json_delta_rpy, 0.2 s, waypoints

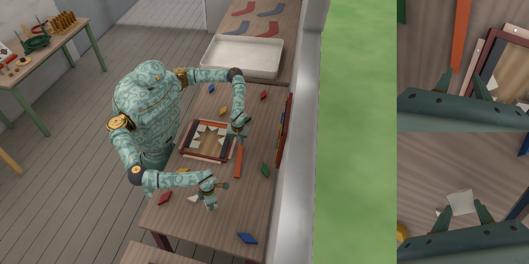R 635 -226 72, 1 0 -100, 83 -56 1, 53. L 541 167 62, 0 0 -100, -92 -39 0, 47. Base. Camera 1051 -672 1242, -46 49 -74, 79 61 -9

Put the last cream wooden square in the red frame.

{"right": {"position": {"x": -32.6, "y": 52.5, "z": -0.7}, "rotation": {"roll": -0.1, "pitch": 0.5, "yaw": -6.0}, "grip": 0.43}, "left": {"position": {"x": 30.4, "y": 29.7, "z": -0.7}, "rotation": {"roll": 0.0, "pitch": 0.0, "yaw": 1.5}}, "base": {"forward": 0.1, "left": 0.0, "turn_left": 0.0}}
